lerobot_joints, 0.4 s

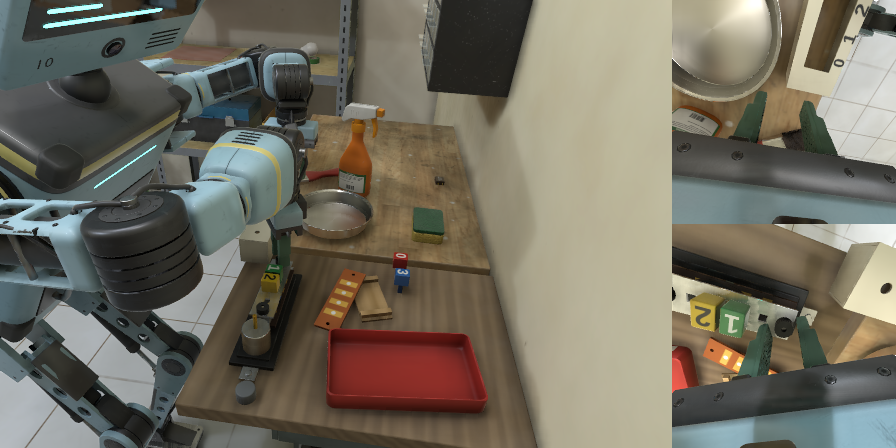R joints 131 10 -94 100 100 -86 54, 434 25 70, 0 0 -100, -58 82 0, 29. L joints 131 70 -86 133 102 -97 -21, 373 293 100, 0 -1 -100, -100 -9 0, 38. Torso joints 349. Base. Camera 655 -587 563, -16 82 -55, 97 22 4
{"right_j1.pos": 131.2, "right_j2.pos": 10.0, "right_j3.pos": -93.9, "right_j4.pos": 100.1, "right_j5.pos": 99.6, "right_j6.pos": -86.4, "right_j7.pos": 54.0, "right_grip.pos": 26, "left_j1.pos": 131.4, "left_j2.pos": 70.2, "left_j3.pos": -86.4, "left_j4.pos": 133.4, "left_j5.pos": 101.6, "left_j6.pos": -96.8, "left_j7.pos": -20.9, "left_grip.pos": 35, "t1.pos": 348.8, "forward.pos": 0.0, "left.pos": 0.0, "turn_left.pos": 0.0}

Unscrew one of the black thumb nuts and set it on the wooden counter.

{"right_j1.pos": 134.2, "right_j2.pos": 9.9, "right_j3.pos": -97.0, "right_j4.pos": 100.1, "right_j5.pos": 102.1, "right_j6.pos": -83.3, "right_j7.pos": 103.8, "right_grip.pos": 26, "left_j1.pos": 131.5, "left_j2.pos": 70.3, "left_j3.pos": -86.3, "left_j4.pos": 133.5, "left_j5.pos": 101.8, "left_j6.pos": -96.9, "left_j7.pos": -20.9, "left_grip.pos": 35, "t1.pos": 347.4, "forward.pos": 0.0, "left.pos": 0.0, "turn_left.pos": 0.0}
